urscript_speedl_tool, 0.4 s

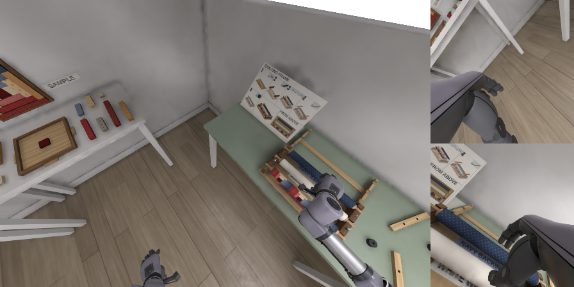R 472 665 149, 24 95 21, 73 -32 60, 51, tips 15 14 124, 23 80 126, 5 80 125, -11 40 66, -27 38 59. L -250 844 -181, -1 97 -26, 58 -20 -79, 96, tips 15 12 123, 26 -105 124, 5 -106 125, -16 -106 122, -40 -102 103. Base. Camera 1597, 0 88 47, 100 0 0

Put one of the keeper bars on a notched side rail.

speedl(in_tool([0.001, 0.002, -0.008, 0.00, 0.00, 0.00]), a=5) # right
rq_move(119) # right
set_thumb([0.000, 0.000, 0.000]) # right
set_index([0.000, 0.000, 0.000]) # right
set_middle([0.000, 0.000, 0.000]) # right
set_ring([0.000, 0.000, 0.000]) # right
set_little([0.000, 0.000, 0.000]) # right
speedl(in_tool([0.000, 0.000, 0.000, 0.00, 0.00, 0.00]), a=5) # left
rq_move(0) # left
set_thumb([0.000, 0.000, 0.000]) # left
set_index([0.000, 0.000, 0.000]) # left
set_middle([0.000, 0.000, 0.000]) # left
set_ring([0.000, 0.000, 0.000]) # left
set_little([0.000, 0.000, 0.000]) # left
set_base([0.000, 0.000, 0.000])
